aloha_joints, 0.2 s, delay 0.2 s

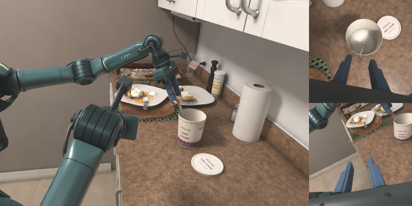R joints 67 45 -38 110 -73 69 -14, 454 -76 1158, 18 86 -47, 97 -25 -9, 30. L joints 89 20 -50 50 -116 91 -16, 686 187 1104, 41 -23 -88, -61 -79 -8, 35. Torso joints 371. Camera 433 -560 1447, 20 88 -44, 98 -20 5
[1.547, 0.348, -0.867, 0.877, -2.020, 1.586, -0.280, 0.32, 1.174, 0.787, -0.668, 1.912, -1.280, 1.212, -0.236, 0.27, 0.371]

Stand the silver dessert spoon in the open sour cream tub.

[1.398, 0.597, -0.719, 1.299, -1.969, 1.622, -0.098, 0.32, 1.171, 0.785, -0.664, 1.913, -1.284, 1.214, -0.234, 0.27, 0.372]
